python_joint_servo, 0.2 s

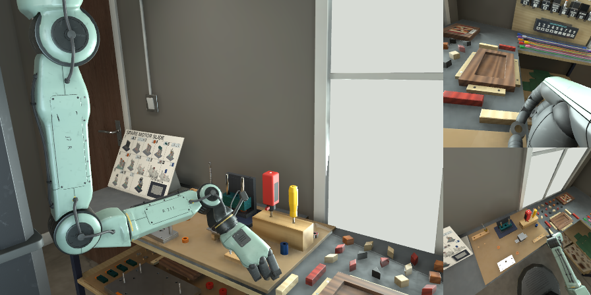R joints 11 -11 103 -39 -76 104, 450 -199 41, 36 -8 -93, -22 -97 0, 9, tips 22 36 128, 24 74 131, 8 53 77, -13 50 68. Torso joints 764. Base. Camera -233 -786 641, 66 71 -26, 72 -69 -6
arm.servo_j([0.187, -0.192, 1.801, -0.684, -1.322, 1.814])
arm.gripper.move(0.009)
arm.move_thumb(0.022, 0.036, 0.128)
arm.move_index(0.024, 0.074, 0.131)
arm.move_middle(0.008, 0.053, 0.077)
arm.move_ring(-0.013, 0.050, 0.068)
torso.move(0.764)
base.move(0.000, 0.000, 0.000)

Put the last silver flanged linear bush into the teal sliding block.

arm.servo_j([0.121, -0.172, 1.869, -0.687, -1.429, 1.805])
arm.gripper.move(0.000)
arm.move_thumb(0.023, 0.041, 0.126)
arm.move_index(0.025, 0.068, 0.128)
arm.move_middle(0.008, 0.054, 0.076)
